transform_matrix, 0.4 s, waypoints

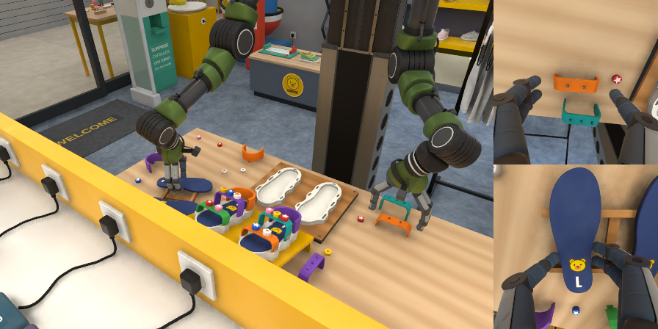R 538 -267 24, -3 5 -100, 88 48 0, 47, tips 0 -33 145, 12 32 147, -12 31 147. L 349 321 58, 0 0 -100, 5 -100 0, 103, tips 0 61 146, 12 -59 147, -12 -59 147. Base. Camera 1102 439 691, -64 -51 -57, -60 80 -3
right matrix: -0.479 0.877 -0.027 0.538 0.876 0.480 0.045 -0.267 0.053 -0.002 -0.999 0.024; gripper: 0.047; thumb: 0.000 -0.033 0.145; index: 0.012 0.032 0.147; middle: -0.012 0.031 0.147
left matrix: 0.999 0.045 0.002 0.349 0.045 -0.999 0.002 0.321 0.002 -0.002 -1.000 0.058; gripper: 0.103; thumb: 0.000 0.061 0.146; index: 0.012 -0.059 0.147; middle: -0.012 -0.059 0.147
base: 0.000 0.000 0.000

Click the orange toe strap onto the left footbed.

right matrix: -0.487 0.873 -0.025 0.538 0.872 0.488 0.045 -0.267 0.052 0.000 -0.999 0.024; gripper: 0.031; thumb: 0.000 -0.028 0.145; index: 0.012 0.029 0.147; middle: -0.012 0.028 0.146
left matrix: 0.999 0.045 0.002 0.349 0.045 -0.999 0.002 0.322 0.002 -0.002 -1.000 0.058; gripper: 0.104; index: 0.012 -0.060 0.147; middle: -0.012 -0.060 0.147
